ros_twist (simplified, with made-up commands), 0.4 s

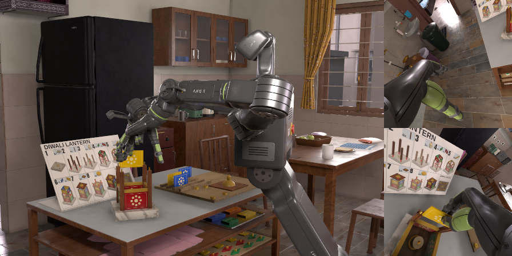R 586 -83 244, 3 -3 -100, 51 -86 4, 0, tips 15 39 124, 24 52 126, 6 54 125, -10 43 56, -22 42 51. L 314 400 325, 1 0 -100, -100 0 -1, 96, tips 15 12 123, 21 -106 124, 4 -106 125, -13 -107 122, -28 -104 102. Base. Camera -218 1554 574, 31 -94 -12, -95 -31 1

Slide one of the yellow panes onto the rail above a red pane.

right_twist: {linear: {x: 0.000, y: 0.001, z: -0.087}, angular: {x: 0.00, y: 0.00, z: 0.00}}
right_gripper: {position: 0.000}
right_thumb: {thumb_x: 0.002, thumb_y: -0.006, thumb_z: 0.002}
right_index: {index_x: 0.000, index_y: 0.000, index_z: 0.000}
right_middle: {middle_x: -0.001, middle_y: 0.002, middle_z: 0.002}
right_ring: {ring_x: 0.000, ring_y: 0.000, ring_z: 0.003}
right_little: {little_x: 0.001, little_y: -0.002, little_z: 0.003}
left_twist: {linear: {x: 0.000, y: 0.000, z: 0.000}, angular: {x: 0.00, y: 0.00, z: 0.00}}
left_gripper: {position: 0.096}
left_thumb: {thumb_x: 0.000, thumb_y: 0.000, thumb_z: 0.000}
left_index: {index_x: 0.000, index_y: 0.000, index_z: 0.000}
left_middle: {middle_x: 0.000, middle_y: 0.000, middle_z: 0.000}
left_ring: {ring_x: 0.000, ring_y: 0.000, ring_z: 0.000}
left_little: {little_x: 0.000, little_y: 0.000, little_z: 0.000}
cmd_vel: {linear: {x: 0.000, y: 0.000}, angular: {z: 0.000}}
